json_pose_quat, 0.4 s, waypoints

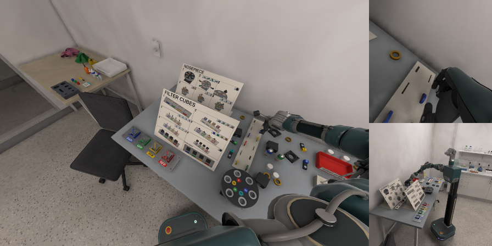R 456 -602 47, 0 -1 -100, 67 -74 0, 19, tips 16 23 106, 17 71 108, 6 43 74, -10 40 66, -22 39 60. Base. Head -14 51. Camera 127 -26 679, 61 -15 -78, -24 -97 0
{"arm": {"position": [0.456, -0.602, 0.047], "rotation": [0.003, 0.933, 0.359, 0.000], "gripper": 0.019, "thumb": [0.016, 0.023, 0.106], "index": [0.017, 0.071, 0.108], "middle": [0.006, 0.043, 0.074], "ring": [-0.010, 0.040, 0.066], "little": [-0.022, 0.039, 0.060]}, "base": [0.000, 0.000, 0.000], "head": [-0.244, 0.890]}

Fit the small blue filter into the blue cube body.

{"arm": {"position": [0.459, -0.604, 0.011], "rotation": [-0.002, 0.933, 0.360, 0.004], "index": [0.016, 0.072, 0.108], "little": [-0.021, 0.039, 0.060]}}
